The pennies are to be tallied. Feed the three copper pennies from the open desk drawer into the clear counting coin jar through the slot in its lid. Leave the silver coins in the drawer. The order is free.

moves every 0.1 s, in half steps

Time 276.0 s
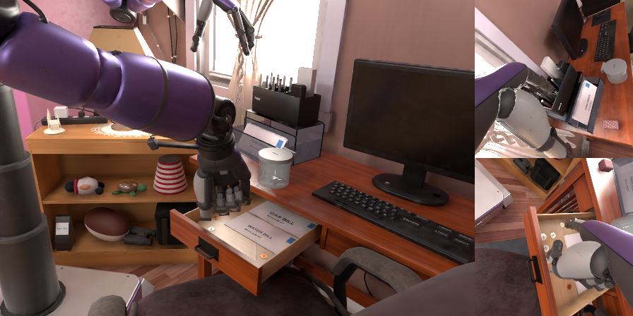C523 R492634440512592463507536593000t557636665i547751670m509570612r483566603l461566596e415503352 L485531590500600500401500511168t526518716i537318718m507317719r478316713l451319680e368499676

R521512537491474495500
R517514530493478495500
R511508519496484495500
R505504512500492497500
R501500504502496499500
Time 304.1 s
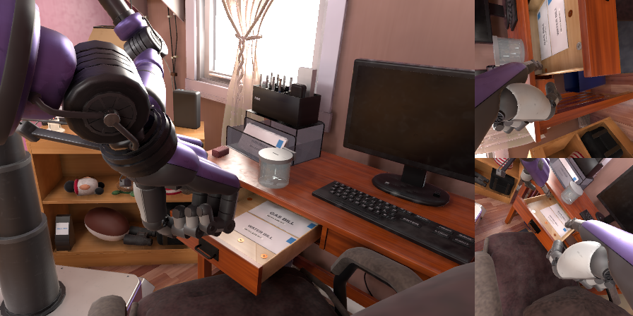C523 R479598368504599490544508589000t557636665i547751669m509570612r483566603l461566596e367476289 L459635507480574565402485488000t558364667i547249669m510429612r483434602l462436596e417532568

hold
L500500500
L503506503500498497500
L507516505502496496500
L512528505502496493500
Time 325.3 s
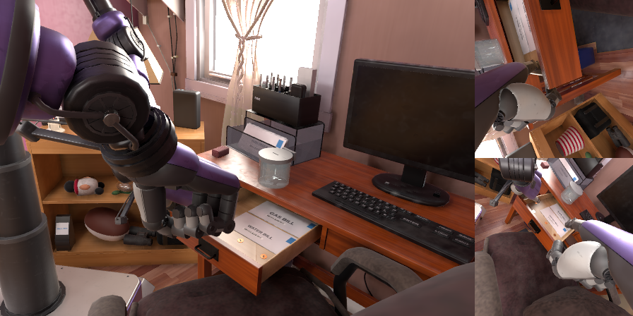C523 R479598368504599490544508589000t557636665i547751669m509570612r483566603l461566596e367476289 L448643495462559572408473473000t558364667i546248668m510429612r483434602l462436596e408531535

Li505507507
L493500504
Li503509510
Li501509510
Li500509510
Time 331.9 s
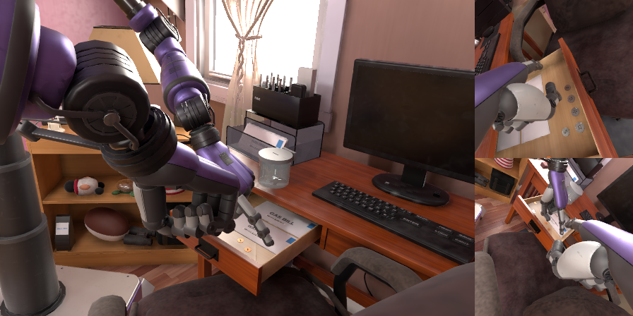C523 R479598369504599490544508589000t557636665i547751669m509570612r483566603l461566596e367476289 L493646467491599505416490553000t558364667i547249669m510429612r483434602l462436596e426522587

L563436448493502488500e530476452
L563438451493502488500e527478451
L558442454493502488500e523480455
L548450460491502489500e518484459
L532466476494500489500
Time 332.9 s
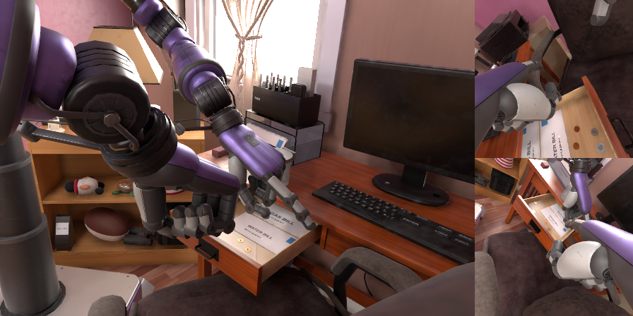C523 R479598368504599490544508589000t557636665i547751669m509570612r483566603l461566596e367476289 L516626449504600498417505556000t558364667i547249669m510429612r483434602l462436596e433516577

hold
hold
L494500499
L494500499
hold
hold
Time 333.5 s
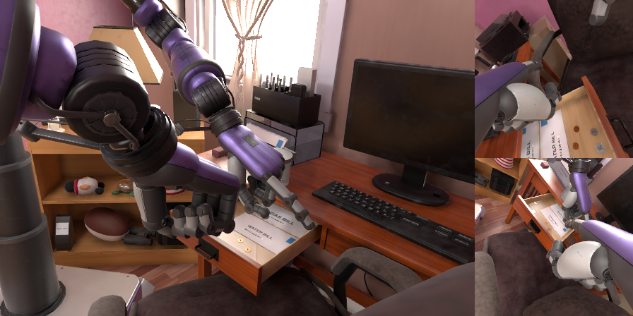C523 R479598368504599490544508589000t557636665i547751669m509570612r483566603l461566596e367476289 L515626449504600497417505555000t558364667i547249669m510429612r483434602l462436596e433516577

hold
Lt500503504i499503504
Lt498526526i493514516m500500503r500500501
Lt489581553i486540535m501498509r500500503l501499502
Lt480623546i484554538m501497513r500498508
Lt477615520i488550529m501498510l501497506
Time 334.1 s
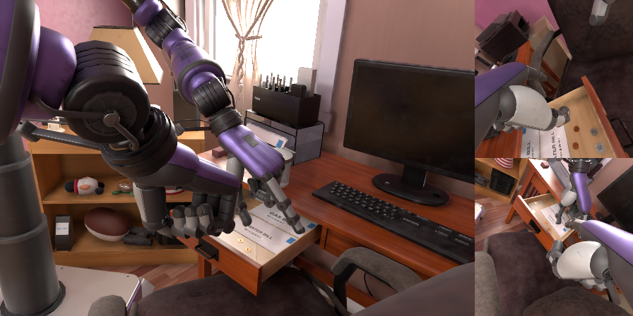C523 R479598368504599490544508589000t557636665i547751669m509570612r483566603l461566596e367476289 L515626449504600497417505556060t547444720i532289704m510428621r483434606l462435598e433516577

Lt480566498i494529513m500497509r500499505
Lt488532493m500497506r500499503l500498504
Lt494514496r500499503l501499502
Lm500499501
Lr500499502
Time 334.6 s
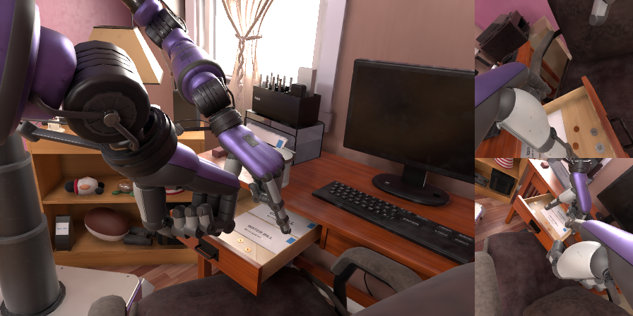C523 R479598368504599490544508589000t557636665i547751669m509570612r483566603l461566596e367476289 L515626449504600497417505556121t527518716i526317717m511424630r483432613l463432604e433516577

Lr500498502
hold
hold
Lt500494501i500512502
L496500501500502500500t500488502i500518502
Lt500487501i500516501
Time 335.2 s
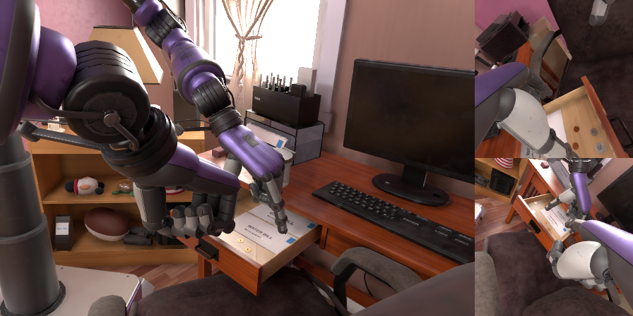C523 R479598368504599490544508589000t557636665i547751669m509570612r483566603l461566596e367476289 L515626449504600497417505556109t527512717i526330719m511424630r483430615l463432604e433516578

L497502503500502500500t500487500i500512500
L496502501500504500500t500489500i500512500
L496502501t500488500i500512500
L496500501500502500500t500488500i500512500
L495502504500504500500t500489500i500512500
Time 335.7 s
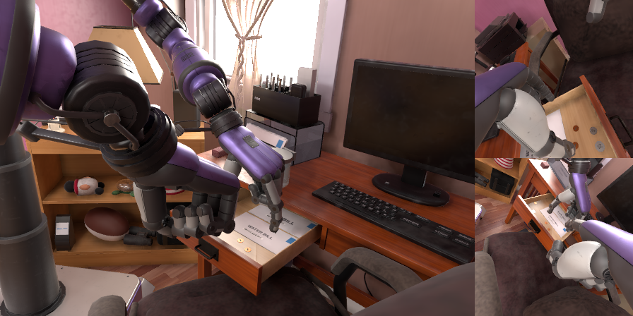C523 R479598368504599490544508589000t557636665i547751669m509570612r483566603l461566596e367476289 L515627449504600497419505558078t527492718i526351719m511424630r483430615l463432604e433516578

L495502504t500489500i500512500
L497502503500502500500t500490500i500512500
L496502501500502500500t500490500i500512496
L496502501500504500500t500490500i500512489
L496502501t500490500i502512482
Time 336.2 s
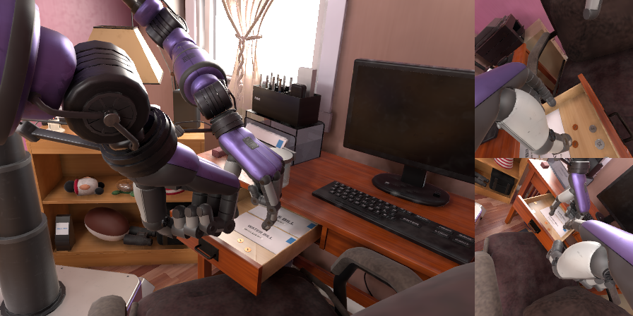C523 R479598368504599490544508589000t557636665i547751669m509570612r483566603l461566596e367476289 L515628450504600497420505560053t527477718i527370717m511424630r483430615l463432604e434516578

L497502503500502500500t500490496i502511484
L494504502500504500500t500490490i502510491
L496506501t501490484i501510497
L496512501t502491482i501506499
L496520501t502489488i501506499
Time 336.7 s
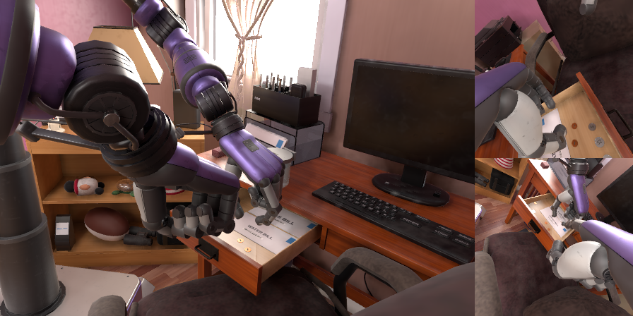C523 R479598368504599490544508589000t557636665i547751669m509570612r483566603l461566596e367476289 L515630450504600497422505562024t528457701i530388698m511424630r483430615l463432604e434516578

L496526501t501491495i500505500
L496528501t500492499i500505500
L496528501t500495500
L496526501499500498500t500496500
L496518501t500494500e502498467
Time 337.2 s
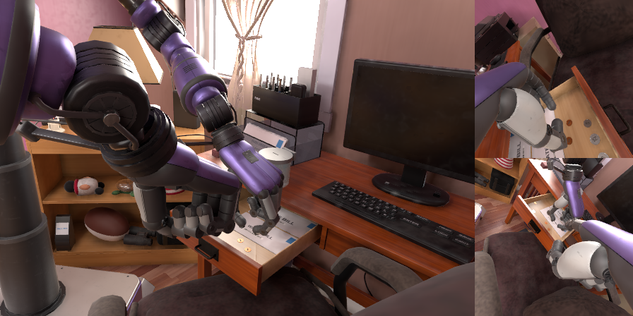C523 R479598368504599490544508589000t557636665i547751669m509570612r483566603l461566596e367476289 L515639450503600497422504563011t529446696i530393698m511424630r483430615l463432604e431518574

L496510501t501494499i501505498m500499499r500500499l500500499
Lt500498500i500502500m499499500r500500501l500500501
L496502501t500498499i501505498m499500499r500500499l500500499
Lt501492497i502510496m499500495r500499496l501499496
Lt500500501i501499500m499500501r500500501l501500500
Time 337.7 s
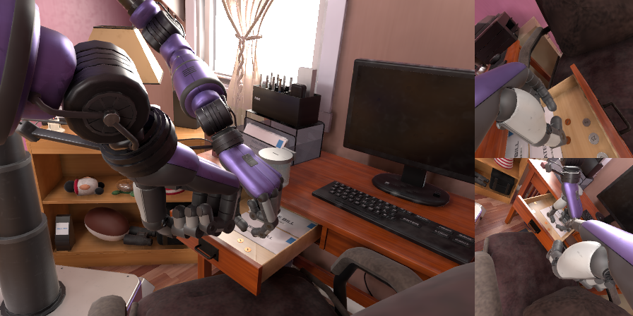C523 R479598368504599490544508589000t557636665i547751669m509570612r483566603l461566596e367476289 L515640450504600497422505562001t530439694i532399696m510424627r483430613l463431602e431518574

L496500501t500503501
L496512501
L494526499i500498501l500500501
L494542499
L493552501
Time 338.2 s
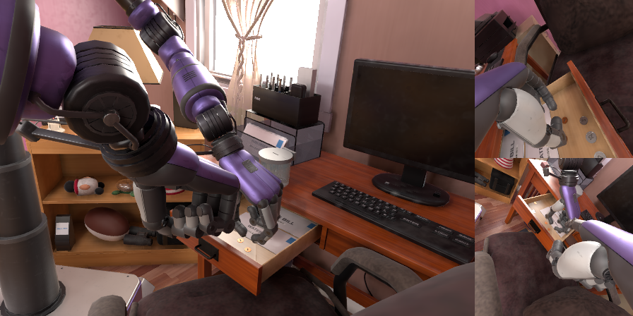C523 R479598368504599490544508589000t557636665i547751669m509570612r483566603l461566596e367476289 L515646450503600497422504563006t529442695i532395698m509424630r483430616l463432604e430520570

L493546501
L494532502
L496516501
L494508502
hold
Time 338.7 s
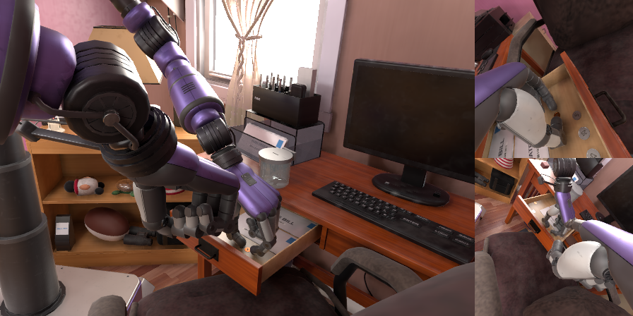C523 R479598368504599490544508589000t557636665i547751669m509570612r483566603l461566596e367476289 L515654450504600497422505563006t530442695i532395698m509424630r483430616l463432604e427523564

hold
Lt500499501
Li499499501
Lt500495501i499503501
Lt500495500i500505500m501500500
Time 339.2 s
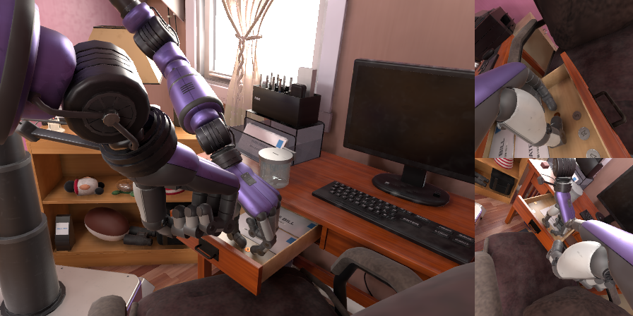C523 R479598368504599490544508589000t557636665i547751669m509570612r483566603l461566596e367476289 L515654450504600497422506562003t530439696i532396699m509424630r483430616l463432604e426523565

Lt500496500i500505500
Lt500497500i500505500
Li499505500
Lt500497500i500505500
Lt500501499i500501499r500500499
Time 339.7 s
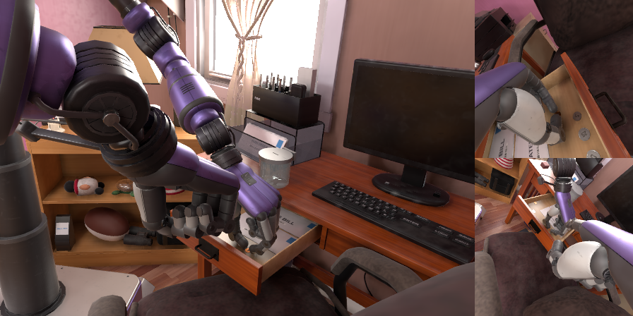C523 R479598368504599490544508589000t557636665i547751669m509570612r483566603l461566596e367476289 L515654450504600496422506562000t530436697i532401699m511424629r483430616l463432604e426523565

Lt500499498i500503498m500499497r499499496l500499497
Lt500498498m501501494r500500495l501499495
Lt500497499i500503499m501501494r500500495
Lm500500494r500500495l501499496
Lm500500494r500499495l501499496
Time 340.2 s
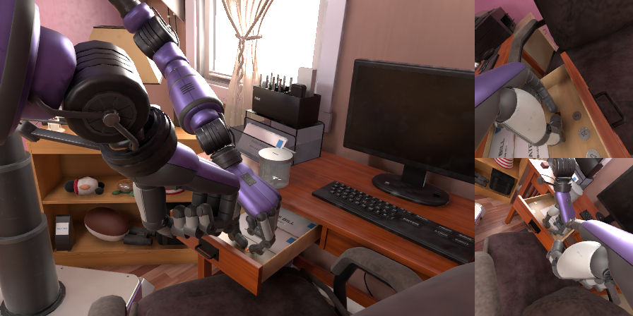C523 R479598368504599490544508589000t557636665i547751669m509570612r483566603l461566596e367476289 L515654450504600496422506562000t529436695i531401698m511424621r483430609l463430598e426523565

Lm500500495r500499495l501499496
Lm500500495r500499495l500499496
L493500504m500499496r499499496l500499496
L493496504
L494488502m500498498r499498498l500499498
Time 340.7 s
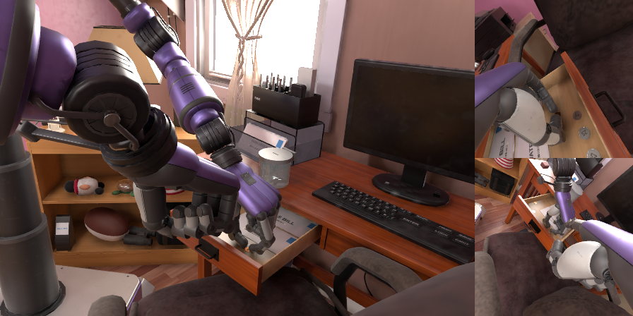C523 R479598368504599490544508589000t557636665i547751669m509570612r483566603l461566596e367476289 L515654450504600497422506562000t529436695i531401698m512423614r483429602l462429592e426523565

L493480501t500498499i500502499m500499500r500498500l501500500
L494480499m500500503r500499502l501501502
L493484498l501501503
L493492501m500500503r500500502
L493496501
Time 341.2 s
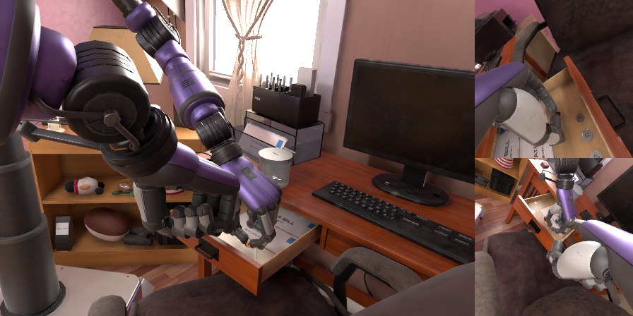C523 R479598368504599490544508589000t557636665i547751669m509570612r483566603l461566596e367476289 L515650450504600497422505562000t529436695i531401698m512423617r483427605l462429595e427522568

hold
hold
L494486499503502497500m499500502r499500501l501501501e516484479
L493468498505504493500e517484489
L493444498510508487500e516484500
L489426499514510483500e519480507
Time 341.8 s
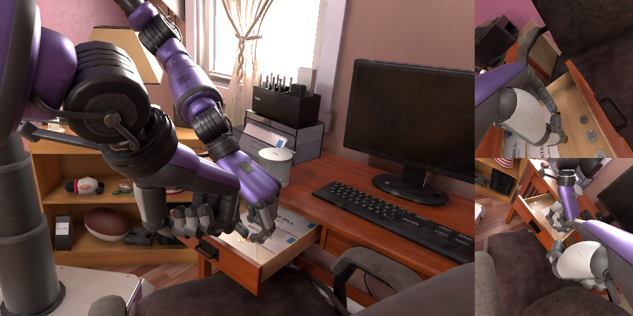C523 R479598368503599490544508589000t557636665i547751669m509570612r483566603l461566596e367476289 L515643450511599500424508565000t529436695i531401698m511423619r482428606l462430596e429521572

L488412502519514479500e525476511
L492410512522514477500i500503499m500500499r500500499l501499499e527470514
L497418528522514477500t500497500i501504499m500499498r500499498l500499498e529466520
L504428546522516477500t500497499i501504498m500499497r500499497l500499497e529466528
L510438562525516477500m500499497r500499496e526466538
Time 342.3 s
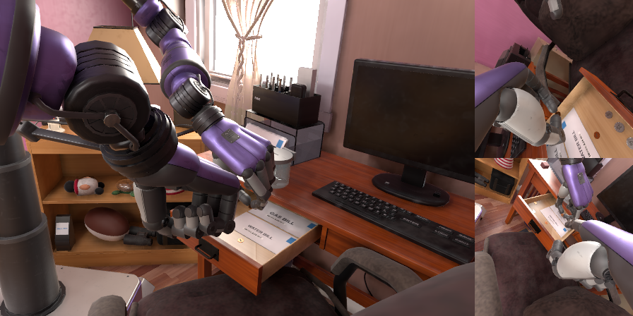C523 R479598368503599490544508589000t557636665i547751669m509570612r483566603l461566596e367476289 L516619457537592513436515575000t529436696i531401698m511423617r482427604l462429594e433516585

L511444569523514478500t500496499i500504498m500500497r500499497l501499498e524466542
L512448574522514477500e520468546
L517448577524514475500m500500498e517466546
L519456580524512475500e513468544
L525460583524512475500e510470546
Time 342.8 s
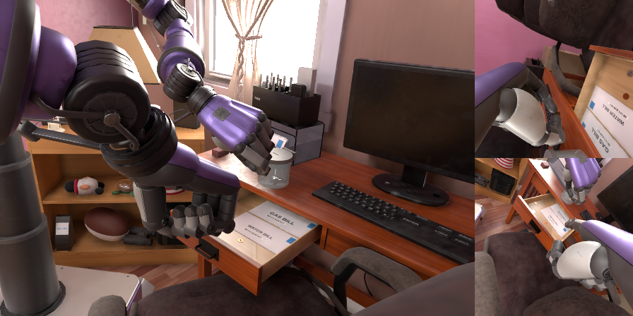C523 R479598368503599490544508589000t557636665i547751669m509570612r483566603l461566596e367476289 L522603477561576522451514586000t529436696i531401698m511422613r483426601l462428592e435508603

L526468588522512474500e505472547
L528472591522512474500e501474548
L530476589522512474500e497478547
L530480587522512474500e496480542
L527490574521512475500e493490529
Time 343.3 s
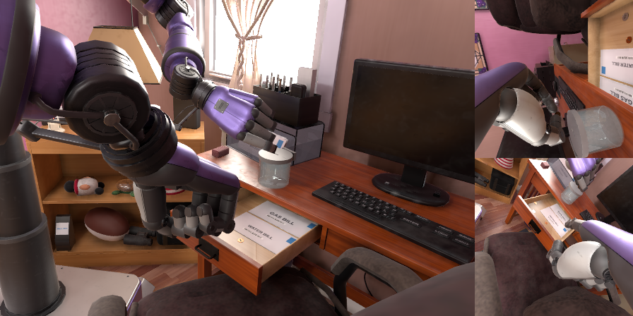C523 R479598369503599490544508589000t557636665i547751669m509570612r483566603l461566596e367476289 L531594501581553525465508593000t529436696i531401698m511422613r483426601l462428592e433502621

L523498556518508478500e494498515
L515506537513506484500e500504497
L508506519510504490500e503506487
L505502509e503506482
Le507504481
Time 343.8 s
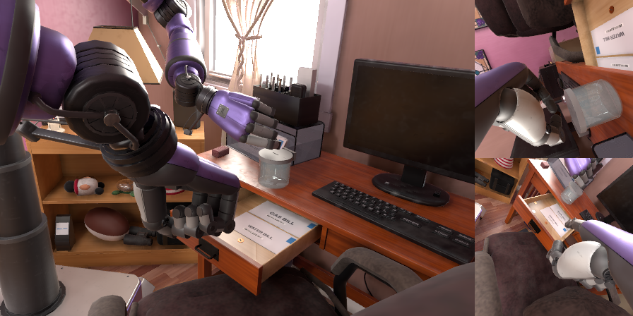C523 R479598368504599490544508589000t557636665i547751669m509570612r483566603l461566596e367476289 L536594509589539524472503596000t529436696i531401698m511422613r483426601l462428592e431501626

L496498501500498500500t501497499i501503499m500500501
Lm500500503r500500502l501501502
L498498501500498500500m500501504r500501503l501501503
L502498496500494500500t500498499i500503499m500501504l501501503
L502500493500488503500m500500503r500501502
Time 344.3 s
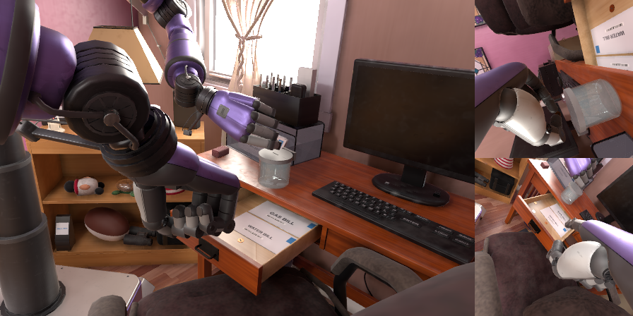C523 R479598369504599490544508589000t557636665i547751669m509570612r483566603l461566596e367476289 L536594510588540527470503595000t529436696i531401698m511424617r483427604l462429595e431502624

L504502489498480507500
L504504486496474508500
L501508486496474508500e515522428
L501510486498476507500t500497499e514520432
L501510492498484504500i501504498r499500499e508516447
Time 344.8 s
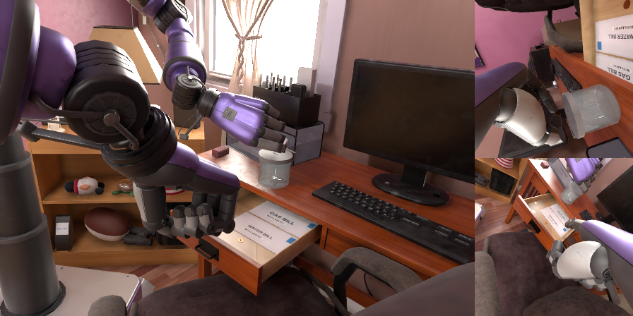C523 R479598368504599490544508589000t557636665i547751669m509570612r483566603l461566596e367476289 L538597508577546544450502586000t529436696i531401699m511423618r483428605l463429595e433507611

L496512495t500496499m500500499r499499498l500500499
Li501505498m500499497r500499497l500499498
Li500504498r500499497l501499498
Lt500497499i500503499m500500499r500500499
Lm500501502r500500501l501501501
